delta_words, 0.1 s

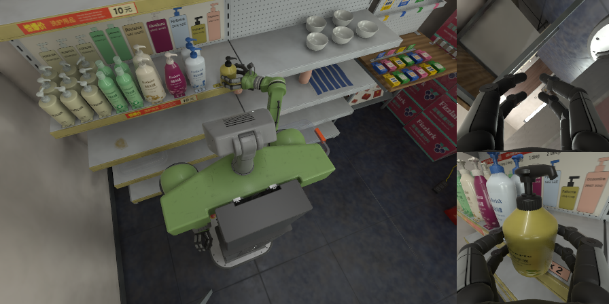R 3 746 831, -83 18 53, 53 0 85, 71, tips 18 -46 146, 18 41 146, -18 42 146, -18 -47 147. L -143 1411 97, 21 19 -96, 65 71 28, 20, tips 18 18 146, 18 -18 147, -18 -18 147, -18 18 147. Base. Camera 1863, 0 88 47, 100 0 0

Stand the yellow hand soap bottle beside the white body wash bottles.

R left 25 down 7 away 14 tipaway 0 close 15t500526496i500463490m500463491r500536493 L right 0 close 1t500500500i500501500m500500500r500500500 B500500500
